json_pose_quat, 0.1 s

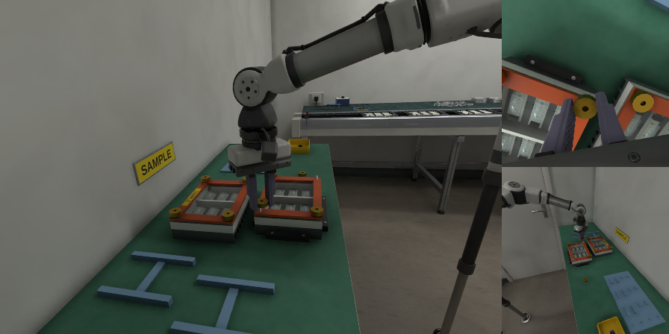R 851 100 86, 1 0 -100, 93 37 1, 24. Base. Camera 868 574 346, 0 -93 -36, -100 2 -6
{"arm": {"position": [0.851, 0.100, 0.086], "rotation": [0.003, 0.562, 0.827, 0.004], "gripper": 0.024}, "base": [0.000, 0.000, 0.000]}

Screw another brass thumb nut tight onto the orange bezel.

{"arm": {"position": [0.853, 0.091, 0.083], "rotation": [0.003, 0.563, 0.826, 0.004], "gripper": 0.000}}
